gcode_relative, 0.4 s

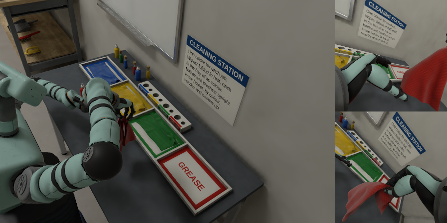R 446 -121 337, 0 1 -100, 100 -1 0, 2, tips 12 31 104, 17 43 106, 3 49 105. L 448 28 192, 0 -95 -31, -100 1 0, 81, tips 12 10 103, 18 -89 104, 3 -89 105. Base. Camera 104 -780 1066, 47 56 -68, 80 -59 7

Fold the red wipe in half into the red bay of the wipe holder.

T1 G91 G1 X-1.2 Y-0.1 Z0.3 A0.0 B0.0 C0.0 S0.0
T2 G91 G1 X-0.3 Y0.1 Z0.1
